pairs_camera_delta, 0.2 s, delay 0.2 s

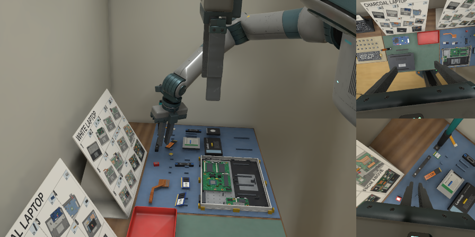R -57 90 1527, -17 79 58, 88 -14 45, 18. L 61 -70 746, -3 92 39, 0 -39 92, 128. Base. Camera 736, 3 -92 -39

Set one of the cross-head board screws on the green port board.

R: position x=-31 y=-2 z=+46 rotation rx=+3.3 ry=-4.9 rz=-1.2 | L: position x=+0 y=+0 z=+0 | base forward=+0 left=+0 turn_left=+0.0
